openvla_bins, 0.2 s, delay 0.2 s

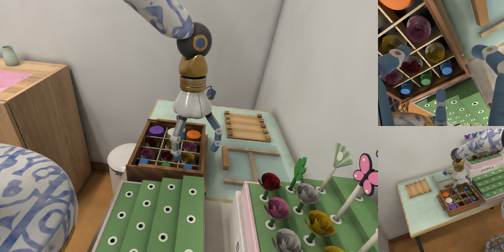R 6 50 575, -2 90 43, 43 39 -81, 99, tips 0 -58 147, 50 29 147, -50 28 147. Base. Camera 1247, 8 -83 -55

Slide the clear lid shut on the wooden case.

128 128 128 128 128 128 179 128 128 128 128 128 128 128 128 128 128 128 128
